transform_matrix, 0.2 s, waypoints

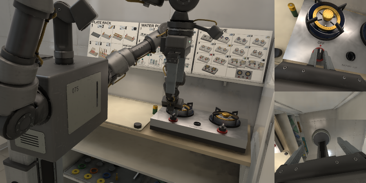R 450 -77 479, 0 0 -100, 0 -100 0, 110. L 358 564 130, 5 54 -84, 100 -9 0, 20. Base. Camera 542 -656 631, -31 90 -30, 94 34 5
right matrix: 1.000 0.000 0.001 0.450 0.000 -1.000 0.000 -0.077 0.001 0.000 -1.000 0.479; gripper: 0.110
left matrix: 0.078 0.996 0.049 0.358 0.834 -0.092 0.545 0.564 0.547 -0.002 -0.837 0.130; gripper: 0.020
base: 0.000 0.000 0.000

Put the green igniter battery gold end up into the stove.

right matrix: 1.000 0.000 0.001 0.450 0.000 -1.000 0.000 -0.076 0.001 0.000 -1.000 0.479
left matrix: 0.071 0.997 0.042 0.357 0.839 -0.083 0.538 0.567 0.539 -0.003 -0.842 0.146; gripper: 0.044
